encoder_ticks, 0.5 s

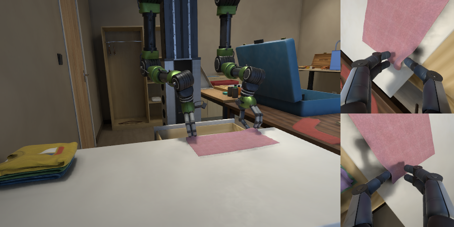R joints -10 -14 102 16 -96 32, 401 -151 835, 44 -3 -90, 81 -42 41, 29, tips 0 -24 145, 12 23 147, -12 22 146. L joints -9 -10 98 15 -98 24, 425 142 835, 44 -3 -90, -86 -30 -41, 29, tips 0 24 145, 12 -22 146, -12 -22 146. Torso joints 748. Base. Camera 1226 -517 1149, -92 30 -24, 32 95 -4
1938,1884,3207,2227,959,2413,29,0,-24,145,12,23,147,-12,22,146,1943,1930,3167,2215,931,2321,29,0,24,145,12,-22,146,-12,-22,146,748,0,0,2048

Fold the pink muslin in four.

1925,1854,3256,2239,940,2455,28,0,-24,146,12,22,147,-12,22,146,1949,1896,3219,2238,904,2346,29,0,23,145,12,-23,146,-12,-22,146,748,0,0,2048
